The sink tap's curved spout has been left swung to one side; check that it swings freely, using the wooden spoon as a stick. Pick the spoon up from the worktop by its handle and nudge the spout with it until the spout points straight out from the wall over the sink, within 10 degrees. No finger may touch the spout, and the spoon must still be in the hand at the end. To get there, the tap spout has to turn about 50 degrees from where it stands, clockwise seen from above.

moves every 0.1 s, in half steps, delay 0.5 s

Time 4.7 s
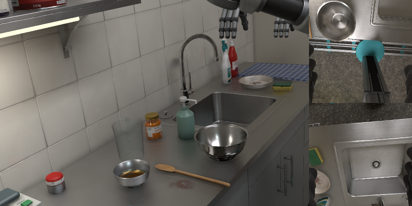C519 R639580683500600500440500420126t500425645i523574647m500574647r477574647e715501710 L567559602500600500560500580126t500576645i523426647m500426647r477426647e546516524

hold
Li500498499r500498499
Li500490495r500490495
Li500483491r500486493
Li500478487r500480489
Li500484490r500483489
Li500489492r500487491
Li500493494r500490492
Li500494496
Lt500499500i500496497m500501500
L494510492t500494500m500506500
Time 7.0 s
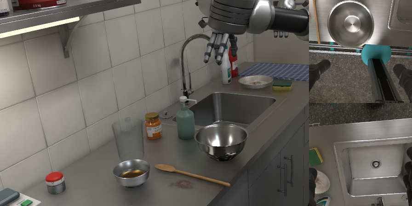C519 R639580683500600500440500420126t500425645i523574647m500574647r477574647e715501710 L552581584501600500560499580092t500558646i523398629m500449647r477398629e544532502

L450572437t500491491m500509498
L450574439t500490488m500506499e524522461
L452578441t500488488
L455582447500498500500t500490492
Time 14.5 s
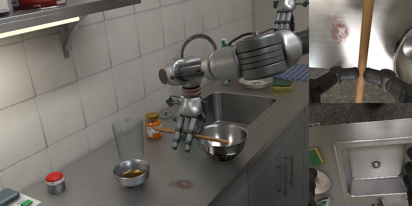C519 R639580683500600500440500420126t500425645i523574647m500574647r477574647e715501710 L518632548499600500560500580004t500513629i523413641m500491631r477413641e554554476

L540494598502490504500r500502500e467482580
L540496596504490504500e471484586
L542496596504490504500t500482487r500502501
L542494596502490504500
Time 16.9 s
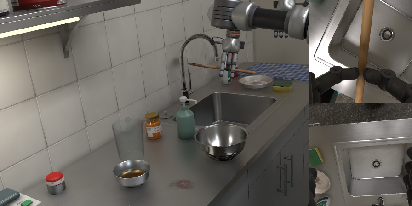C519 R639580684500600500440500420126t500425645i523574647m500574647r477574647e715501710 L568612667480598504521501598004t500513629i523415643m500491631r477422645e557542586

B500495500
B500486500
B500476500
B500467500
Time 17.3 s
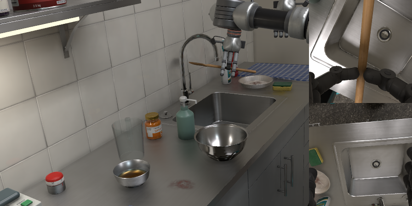C519 R639580683500600500440500420126t500425645i523574647m500574647r477574647e715501710 L569612669480598504521500598004t500513629i523415643m500491631r477422645e558542588

B500459500
B501451500
B501445500
B500440500
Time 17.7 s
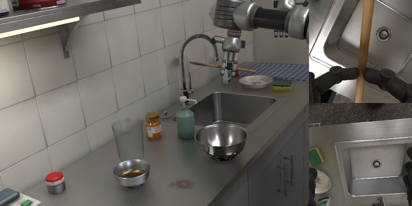C519 R639580684500600500440500420126t500425645i523574647m500574647r477574647e716501712 L570612670480598505521500598004t500513629i523415643m500491631r477422645e560542589

B500436500
B500433500
B500432500
B501433500
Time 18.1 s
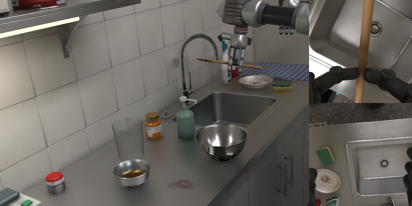C519 R651580699500600500440500420126t500425645i523574647m500574647r477574647e727501726 L581612685480598504521500598004t500513629i523415643m500491631r477422645e570542604

L498500500t500482488m500529473 B501435500
B500438500
B500442500
B500448499
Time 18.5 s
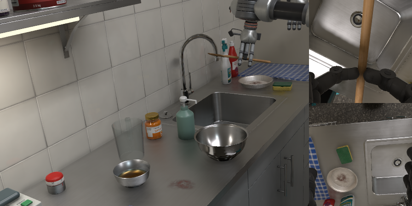C519 R667580722500600500440500420126t500425645i523574647m500574647r477574647e744501748 L597612707480598504521500598004t500513629i523415643m500491631r477422645e587542626

B500455499
B501463500
B501471500
B500481500
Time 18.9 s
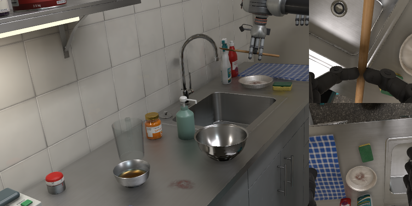C519 R685580746500600500440500420126t500425645i523574647m500574647r477574647e761501772 L615612731480598504521500598004t500513629i523415643m500491631r477422645e604542649

B500491500
hold
hold
hold
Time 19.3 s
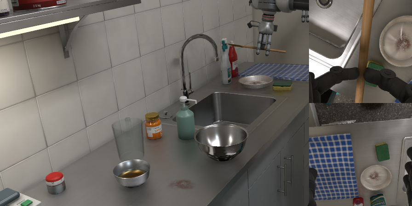C519 R697580761500600500440500420126t500425645i523574647m500574647r477574647e773501788 L627612746480598504521500598004t500513629i523415643m500491631r477422645e617542666

hold
hold
hold
hold
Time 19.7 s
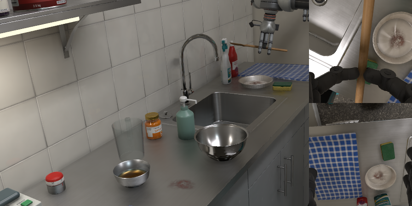C519 R701580766500600500440500420126t500425645i523574647m500574647r477574647e777501792 L631612752480598504521500598004t500513629i523415643m500491631r477422645e620542670

hold
hold
L496500500
L478504505
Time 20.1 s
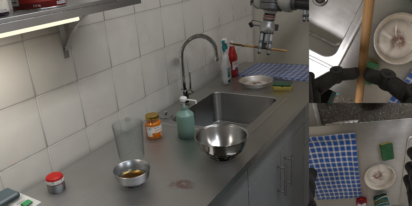C519 R700580766500600500440500420126t500425645i523574647m500574647r477574647e776501792 L630612751480598504521500598004t500513629i523415643m500491631r477422645e620542670

L456508509
L434512510
L417514511
L413516511
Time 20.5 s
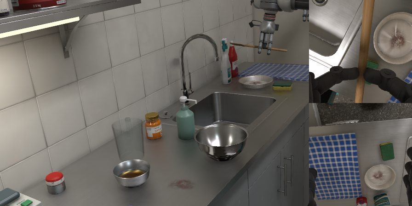C519 R700580766500600500440500420126t500425645i523574647m500574647r477574647e777501792 L630612751480598504521500598004t500513629i523415643m500491631r477422645e620542670

L418516509
L440510494500498502500
L463506476
L482500459502502502500
